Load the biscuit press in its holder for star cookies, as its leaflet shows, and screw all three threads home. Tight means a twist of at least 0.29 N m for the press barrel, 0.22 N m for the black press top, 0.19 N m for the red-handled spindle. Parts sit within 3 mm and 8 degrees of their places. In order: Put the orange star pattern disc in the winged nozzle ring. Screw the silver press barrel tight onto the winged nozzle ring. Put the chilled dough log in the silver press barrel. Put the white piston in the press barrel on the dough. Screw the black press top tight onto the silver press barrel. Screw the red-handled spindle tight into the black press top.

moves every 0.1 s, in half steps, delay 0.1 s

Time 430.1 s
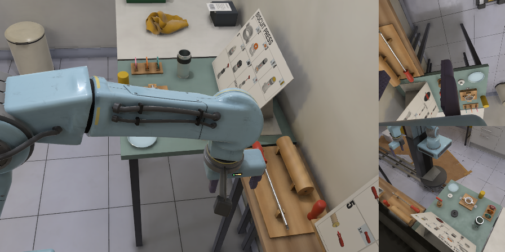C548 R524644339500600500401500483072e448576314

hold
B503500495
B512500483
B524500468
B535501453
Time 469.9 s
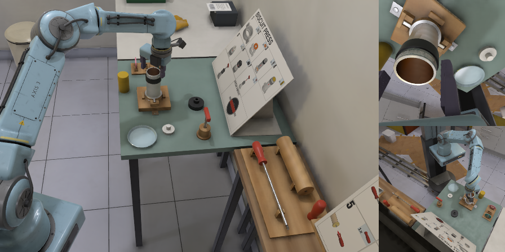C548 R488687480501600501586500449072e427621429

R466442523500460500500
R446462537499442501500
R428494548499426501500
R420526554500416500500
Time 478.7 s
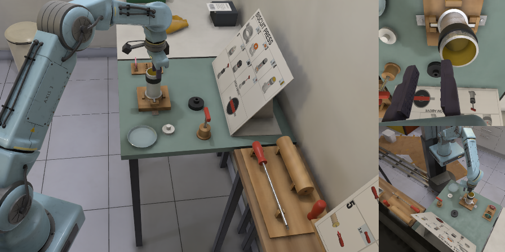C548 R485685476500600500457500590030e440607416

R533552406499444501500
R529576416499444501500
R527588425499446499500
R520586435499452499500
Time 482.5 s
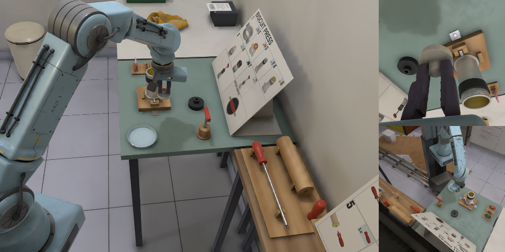C548 R490688460500600500400500500015e452598400

R465460581500452500500
R464484583500456500500
R470504570500464500500
R478512555500474500500
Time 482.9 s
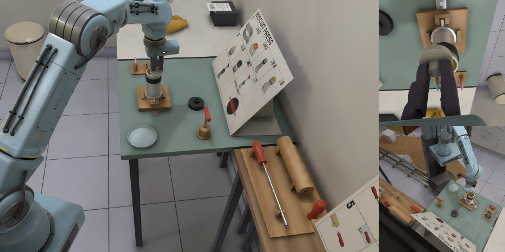C548 R483680477500600500406500466015e450602406

R486512533500484500500
R493512517
R499506504500498500500
R500502500
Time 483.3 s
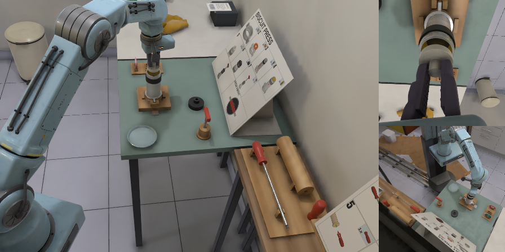C548 R480683484500600500410500456015e450608411

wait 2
R500502500
R500504500
R500506500
R500508500
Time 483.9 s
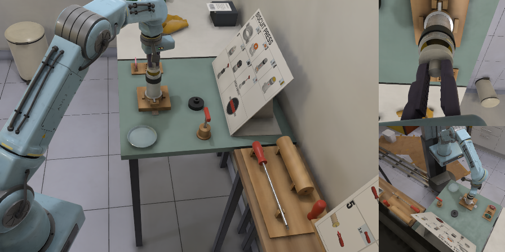C548 R480683484500600500410500456015e450608412

R500512500
R500512500
R500512500
R500510500
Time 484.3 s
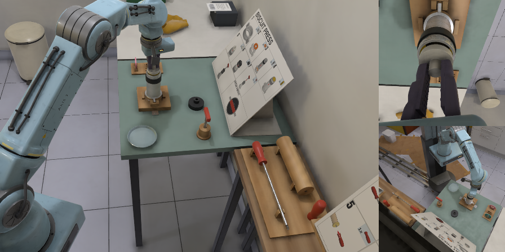C548 R480686484500600500410500456015e450609412

R500510500
R500510500
R500510500
R500510500
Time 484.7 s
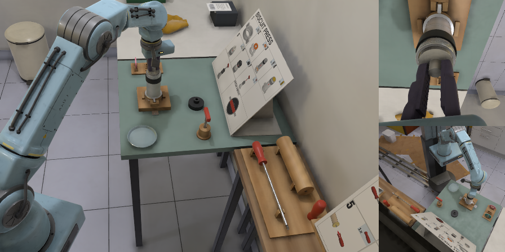C548 R480688484500600500410500456015e451610413

R500510500
R500512500
R500512500
R500512500
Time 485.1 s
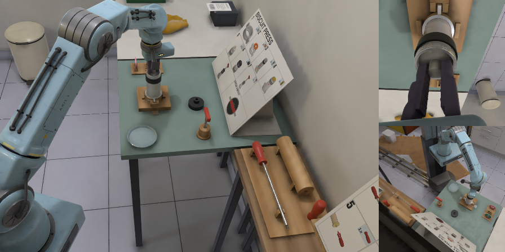C548 R480690484500600500410500457015e451610413

R500510500
R500510500
R500510500
R500512500
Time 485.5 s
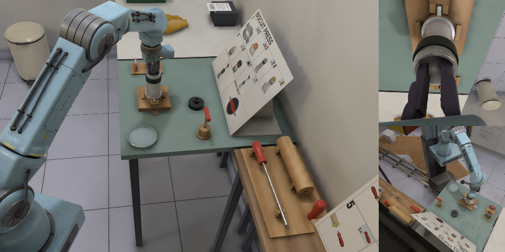C548 R480692484500600500410500457015e451611413

R500510500
R500500500
hold
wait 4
R500500500500500500504
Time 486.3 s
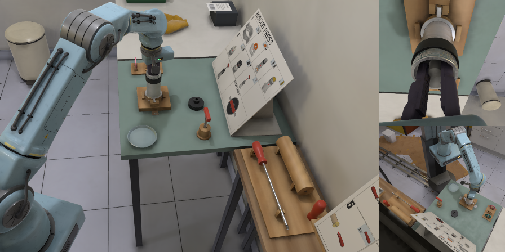C548 R480694484500600500410500456015e451612414

hold
hold
hold
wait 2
R500492500
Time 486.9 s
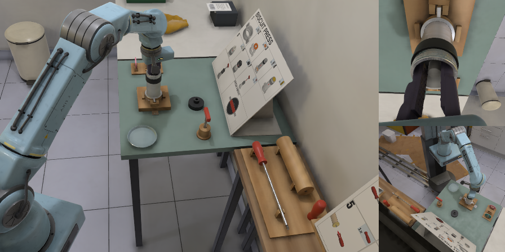C548 R480694484500600500410500456019e451612414

R500482500
R500472500
R500470500
R500478500
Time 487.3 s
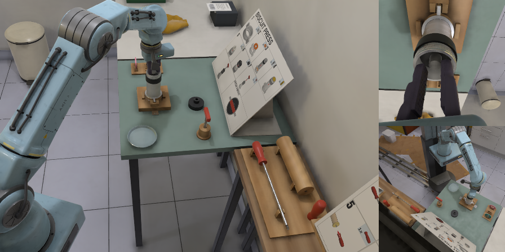C548 R480689484500600500410500457019e451610413

hold
hold
hold
R504494498500498500540
R511486496500496500540
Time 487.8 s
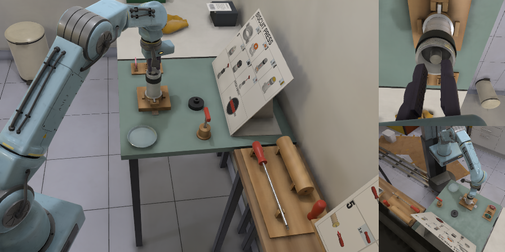C548 R480687484500600500410500456019e451609412

R529480491500488500540
R549482484500476500540
R574494477500464500500
R592510472500452500500
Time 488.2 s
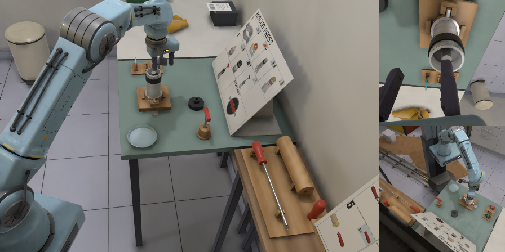C548 R486684482500600500415500448059e454609410

R596538470499446501500
R593562470500442500500
R582582477500442500500
R575592478500444500500
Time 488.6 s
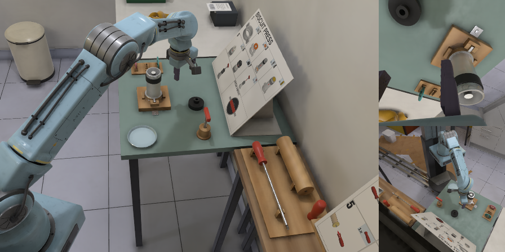C548 R508693475500600500446500416071e470621407

R560588484500454500500
R545572489500464500500
R527546494500478500500
R514528496501488499500
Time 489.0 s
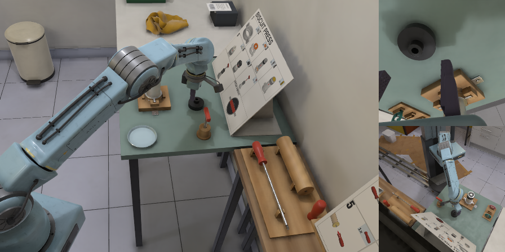C548 R520710472500600500475500403071e478633408

R505512497501494499500
hold
hold
hold
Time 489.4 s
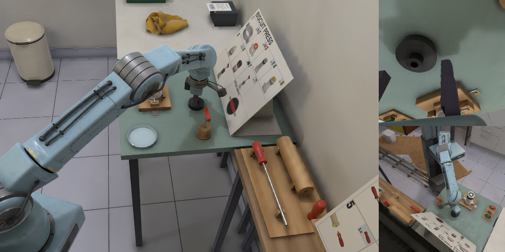C548 R521713471500600500479500402071e479634407

R500516503
R500532506
R499542507
R501540508
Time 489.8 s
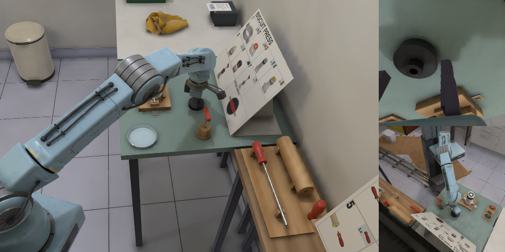C548 R521717472500600500478500402071e479636408

R501530508
R500516506
R500504503
hold
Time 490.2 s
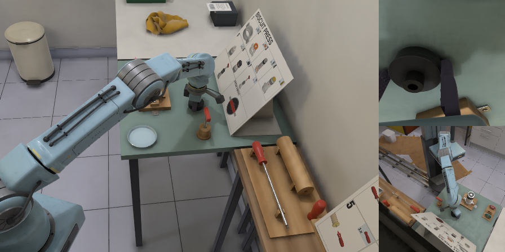C548 R521723473500600500478500402071e479642410

hold
R500500500
R500500500500500500479
hold
hold
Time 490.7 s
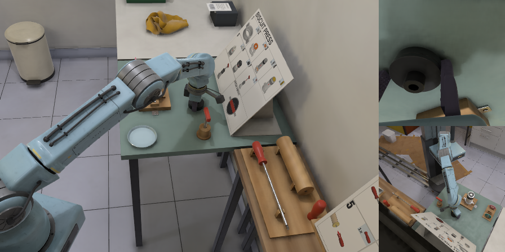C548 R521723474500600500478500402069e479642410

hold
hold
hold
hold
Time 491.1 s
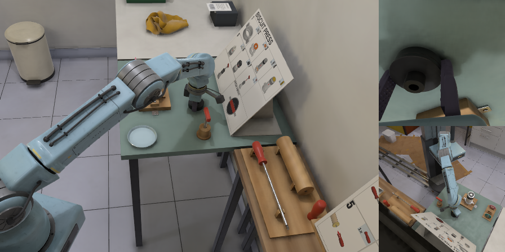C548 R521723474500600500478500402059e479642410

hold
R500490500
R497476500500496500500
R492452501500490500500
R483432501500482500500
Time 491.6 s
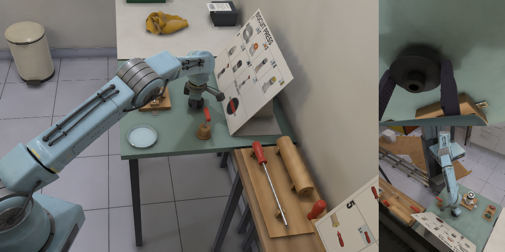C548 R521719474500600500481500402059e479640410

R475410502500470500500
R468398503499460501500
R462392504499456501500
R456394507500452500500
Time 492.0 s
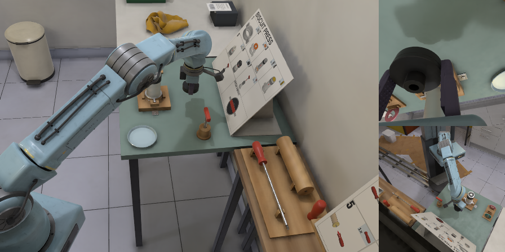C548 R515699474500600500505500400059e475628407

R445406508500450500500
R434430511499452501500
R424464513499454501500
R419492513499456501500
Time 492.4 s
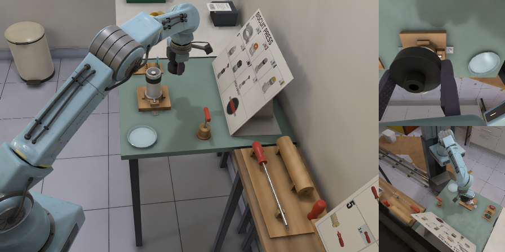C548 R502681476500600500540500409059e468615404

R426512512500464500500
R444520509500474500500
R465520506500484500500
R483516504
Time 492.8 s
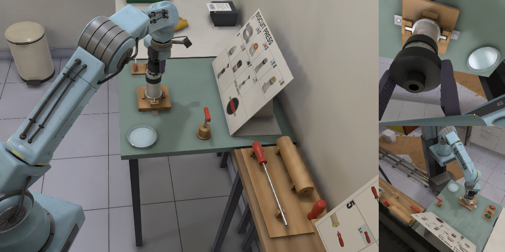C548 R487684478501600500563500422059e463610404

hold
hold
hold
hold
R501500501499500501500
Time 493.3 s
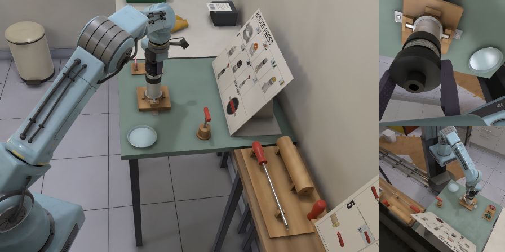C548 R487685478501600500563500422059e463610404

R501502501495498506500
R501504501492500512500
R501508501490500515500e519534514
R500508503487500515500e539554510
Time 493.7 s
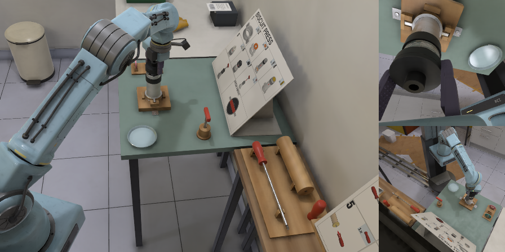C548 R487686479495600496563500422059e464613406

R500510503491500510500e537546503
R501508499e520522499
R497504497503500497500
R497506497507500493500
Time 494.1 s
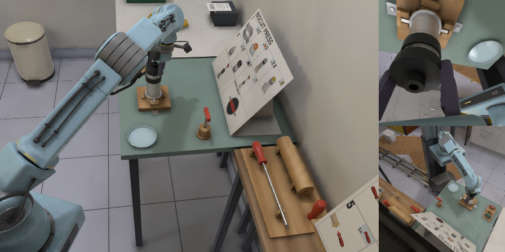C548 R487688479490599491563500422059e470620406

R497506497511500488500
R499506499513500485500
R497506500511500488500
R500508500507500493500
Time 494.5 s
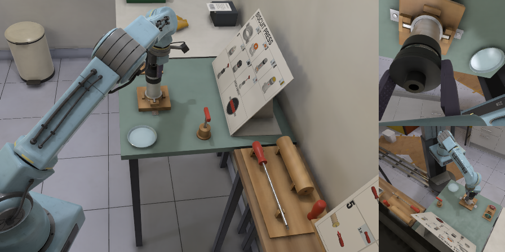C548 R486689478498600499563500422059e470616403

R500508500
R500508500
R500508500
R501510501
R500500500
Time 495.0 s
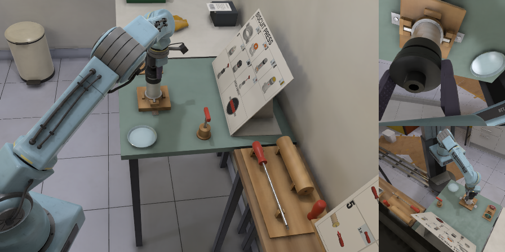C548 R487690478500600501563500422059e470615402

hold
hold
hold
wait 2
R494500498500524500500
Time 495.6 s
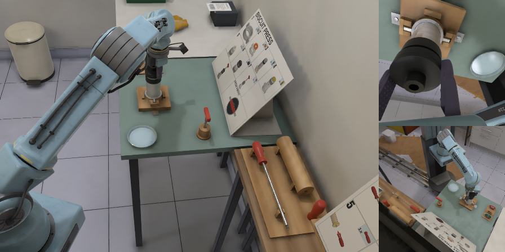C548 R487690478500600501563500422059e470615402

R490500494500550500500
R483500493500572500500
R478500494500586500500
R476500497500594500500
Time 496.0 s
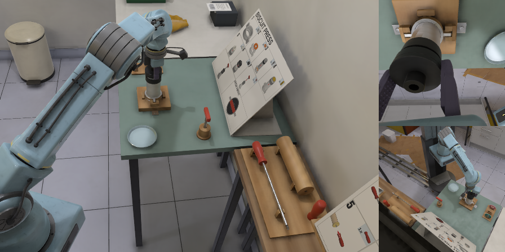C548 R484690477500600500527500404059e468612402

R475500502500596500500
R476500506500598500500
R477500511500602500500
R478500515500604500500
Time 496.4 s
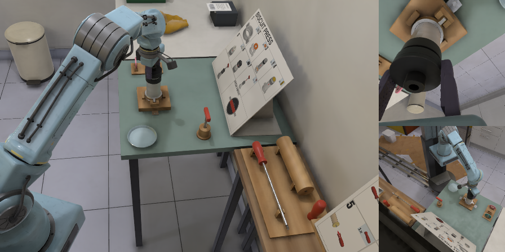C548 R478690478500600500448500415059e459608405

R483500519500606500500
R486500522501608499500e474506523
R490500526501612499500e475510526
R496500529500612500500
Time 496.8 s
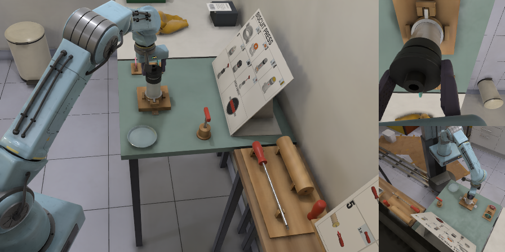C548 R475691483500600500402500480059e453609410

R503500530500614500500
R507500528500612497500
R513500525500612497500
R518500522501614499500
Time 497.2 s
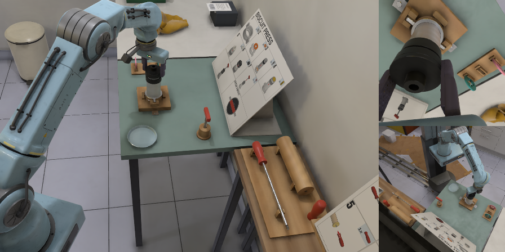C548 R475691488500600499414500552059e449612416

R524500516501614499500
R526500513500612500500
R529500507500614500500
R528500501499614499500
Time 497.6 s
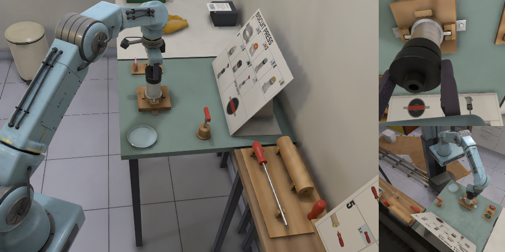C548 R481691491499600500484500599059e446618421

R527500494500612497500
R526500488501612499500
R523500483500614500500
R520500480500614500500
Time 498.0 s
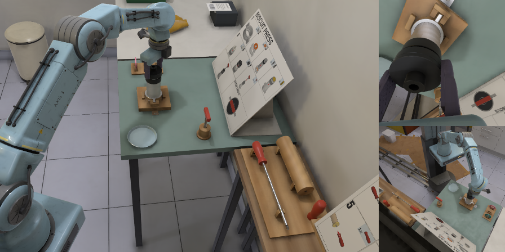C548 R487691489499600500571500571059e444620423

R513500477500614500500e484488500
R508500473501612499500e480484498
R501500472500612500500
R497500470500614500500
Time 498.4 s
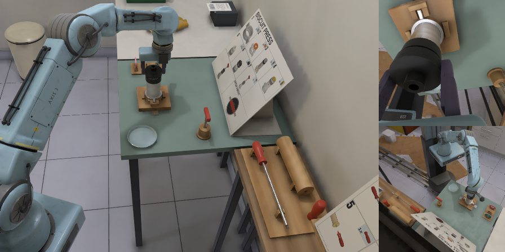C548 R489691485500600501600500504059e441618423

R491498474500614500500
R486498477500610500500
R486498482500590500500
R488498489501562499500
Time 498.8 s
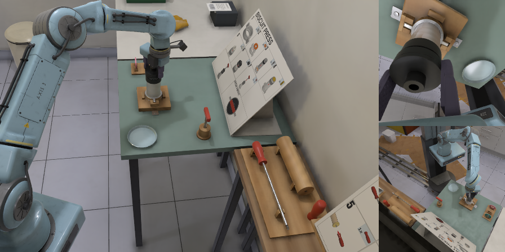C548 R487691479500600500570500429059e432616425

R494498495500534500500
hold
hold
hold
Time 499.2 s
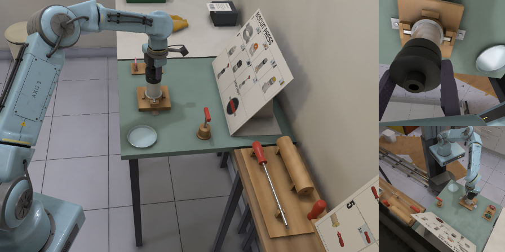C548 R486691478500600500553500415059e428617426

R500498497501500499515
R501498496
R504498496500496500500
R507500495499488501500
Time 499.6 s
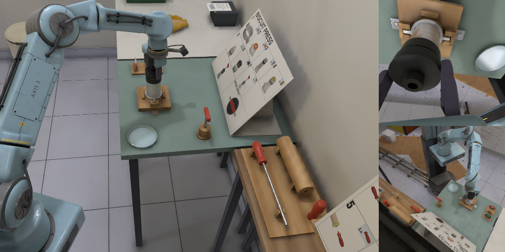C548 R486691477500600501554500416072e428616425

R511502502500468500500
R515500510500444500500
R517502520499416499500
R516502527499396499500
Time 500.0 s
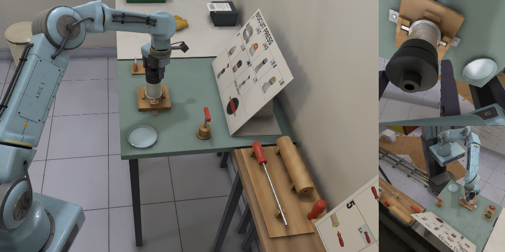C548 R489691480500600500583500445072e434616424

R510500531499390501500
R505500534499388501500
R496502534500388500500
R489502533500386500500
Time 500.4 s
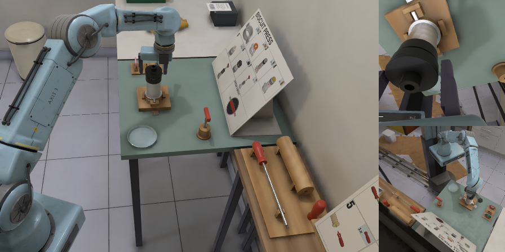C548 R490691487500600500597500525072e442620424

R485500529500388500500
R479500527499386501500
R471500520497388500500
R468502515500386500500
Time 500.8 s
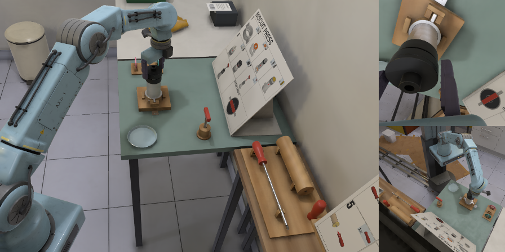C548 R486691492500600500545500589072e445622424

R465500506500386500500
R466500499500388500500
R466500494500388500500
R469500486500388500500
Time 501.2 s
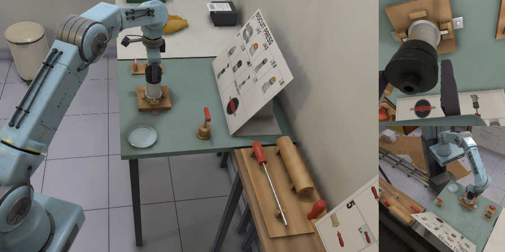C548 R478691492500600500462500593072e445618421

R473500479500388500500
R477500474500386500500
R484498470499386499500
R489500467497388500500
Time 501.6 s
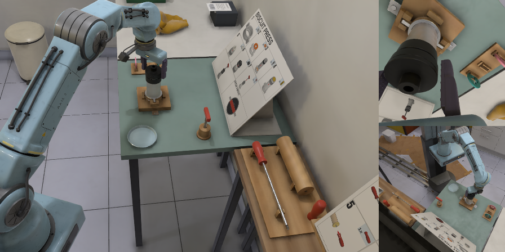C548 R474691488500600500409500541072e447613417

R498500466499388501500
R506500466500386500500
R512500468500390500500
R514500472499392501500
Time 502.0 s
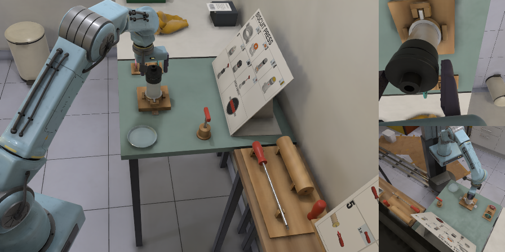C548 R474691480500600500413500450072e454607408

R523500477499394501500
R526500480500396500500
R528500487500398500500
R529500494500402500500
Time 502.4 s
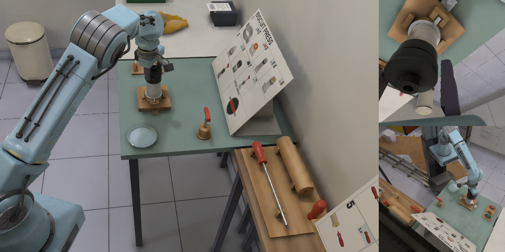C548 R479691476500600500474500404072e461608403

R528502498499406501500
R526502501499416501500
R522500506500432500500
R510500509500454500500
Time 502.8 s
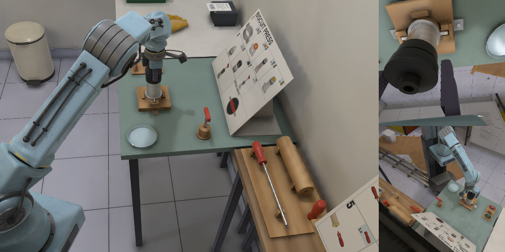C548 R484691476500600500530499405072e466611402

R503500508500476500500e511512502
R500500506
R501500501500498500500
hold
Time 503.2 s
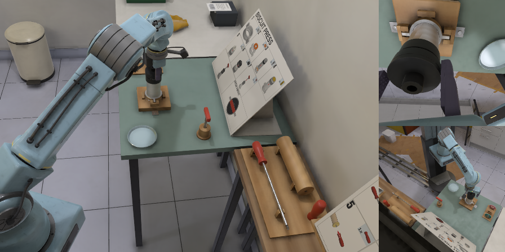C548 R486691477501600500545499411072e468613402

hold
R500500503500502500478
R499500504
hold
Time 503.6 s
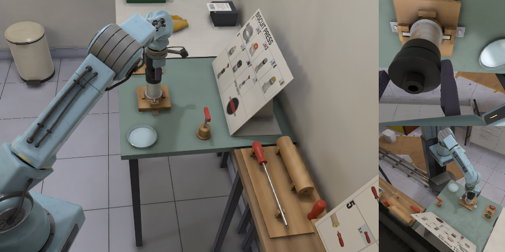C548 R485691478501600500545499411069e468613402

R497500500500502500500
R493500499500522500500
R487500497500548500500
R481500497500572500500
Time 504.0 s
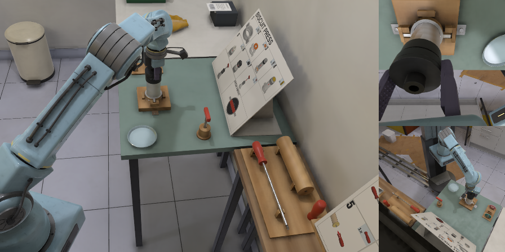C548 R484691477500600500534499406059e468613403

R477502499501588501500
R476500503500596500500
R475500507500600500500
R475500513501602499500
